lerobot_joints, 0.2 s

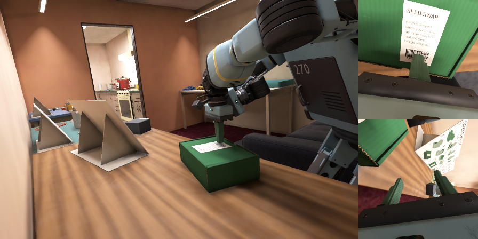R joints 77 24 -91 127 -11 -107 -4, 463 -70 156, 91 -8 -42, 42 5 91, 70. L joints 112 23 -109 100 87 -72 95, 461 78 92, 0 1 -100, 31 -95 -1, 0. Torso joints 448. Base. Camera 575 766 321, 3 -98 -21, -99 -1 -11
{"right_j1.pos": 77.2, "right_j2.pos": 24.0, "right_j3.pos": -91.2, "right_j4.pos": 127.0, "right_j5.pos": -10.7, "right_j6.pos": -107.5, "right_j7.pos": -4.1, "right_grip.pos": 64, "left_j1.pos": 112.5, "left_j2.pos": 22.7, "left_j3.pos": -109.0, "left_j4.pos": 99.8, "left_j5.pos": 87.2, "left_j6.pos": -71.9, "left_j7.pos": 95.3, "left_grip.pos": 0, "t1.pos": 447.9, "forward.pos": 0.0, "left.pos": 0.0, "turn_left.pos": 0.0}

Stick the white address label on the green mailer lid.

{"right_j1.pos": 77.2, "right_j2.pos": 23.8, "right_j3.pos": -91.2, "right_j4.pos": 127.0, "right_j5.pos": -10.7, "right_j6.pos": -107.6, "right_j7.pos": -4.1, "right_grip.pos": 64, "left_j1.pos": 116.0, "left_j2.pos": 26.8, "left_j3.pos": -106.8, "left_j4.pos": 105.0, "left_j5.pos": 89.6, "left_j6.pos": -74.9, "left_j7.pos": 95.5, "left_grip.pos": 28, "t1.pos": 448.2, "forward.pos": 0.0, "left.pos": 0.1, "turn_left.pos": 0.0}
